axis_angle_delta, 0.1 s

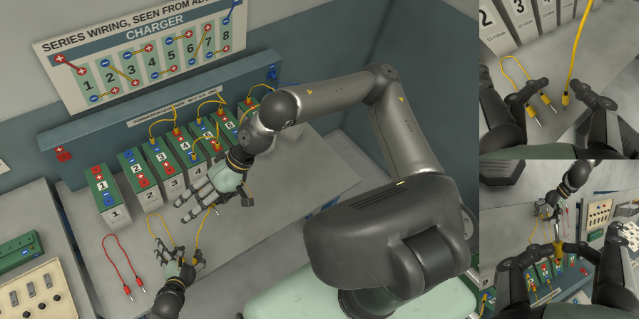R 416 61 1152, 1 49 -87, -1 87 49, 9, tips 0 -15 128, 23 83 143, 0 11 130, -23 80 145. L 453 132 838, 65 -54 -53, -67 -74 -7, 33, tips 0 26 145, 23 -102 129, 0 -25 146, -23 -103 129. Base. Camera 48 217 1918, 48 -31 -82, -51 -86 2

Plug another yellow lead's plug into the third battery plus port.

right position: 0.7 -0.5 1.3; rotation: 0.30 0.87 0.39 0.1; gripper: 0.0; thumb: 0.0 0.9 -0.5; index: 0.0 0.5 -0.4; middle: 0.0 -1.3 -0.8; ring: 0.0 0.0 0.0
left position: 0.0 0.0 0.1; gripper: 3.4; thumb: 0.0 0.1 0.0; index: 0.0 0.0 0.0; middle: 0.0 0.0 0.0; ring: 0.0 0.0 0.0
base: 0.0 0.0 0.0
